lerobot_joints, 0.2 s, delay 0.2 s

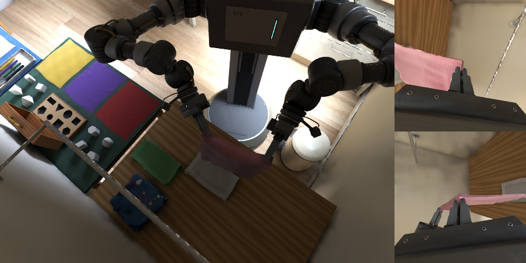R joints 99 41 -83 126 -49 -32 14, 581 -84 1222, 70 57 -44, -7 -56 -83, 3. L joints 115 32 -102 121 -57 -38 62, 624 118 1228, 83 -29 -48, 44 -20 88, 3. Torso joints 797. Base. Camera 853 9 1949, -34 -16 -93, -23 97 -8
{"right_j1.pos": 98.6, "right_j2.pos": 40.9, "right_j3.pos": -82.8, "right_j4.pos": 125.8, "right_j5.pos": -48.9, "right_j6.pos": -31.8, "right_j7.pos": 13.6, "right_grip.pos": 3, "left_j1.pos": 115.4, "left_j2.pos": 32.2, "left_j3.pos": -101.8, "left_j4.pos": 120.9, "left_j5.pos": -56.9, "left_j6.pos": -37.8, "left_j7.pos": 61.7, "left_grip.pos": 3, "t1.pos": 796.9, "forward.pos": 0.0, "left.pos": 0.0, "turn_left.pos": 0.0}

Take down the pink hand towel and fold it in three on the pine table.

{"right_j1.pos": 103.2, "right_j2.pos": 47.6, "right_j3.pos": -80.5, "right_j4.pos": 129.6, "right_j5.pos": -53.7, "right_j6.pos": -11.3, "right_j7.pos": 26.9, "right_grip.pos": 0, "left_j1.pos": 125.9, "left_j2.pos": 22.3, "left_j3.pos": -102.0, "left_j4.pos": 123.5, "left_j5.pos": -69.4, "left_j6.pos": -15.6, "left_j7.pos": 85.5, "left_grip.pos": 1, "t1.pos": 798.1, "forward.pos": -0.1, "left.pos": 0.0, "turn_left.pos": 0.0}
